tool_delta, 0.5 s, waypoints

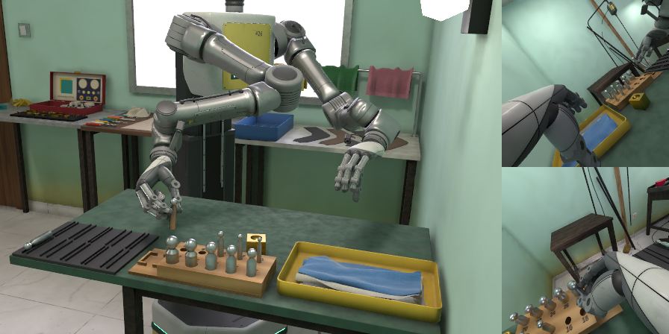R -169 401 1025, 57 60 -56, -77 16 -62, 9, tips 16 37 134, 27 62 135, 7 63 135, -11 47 60. L 243 375 1110, -25 87 -42, 44 49 75, 93, tips 10 4 133, 25 -106 136, 6 -106 136, -11 -107 132. Base. Camera 1303, 1 28 96, 100 -2 0

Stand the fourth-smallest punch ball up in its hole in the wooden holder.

R519482535513530475491t504531486i495483493m499485492r500500500 L500500500500500500501t500500500m500500500r500500500 B500500500
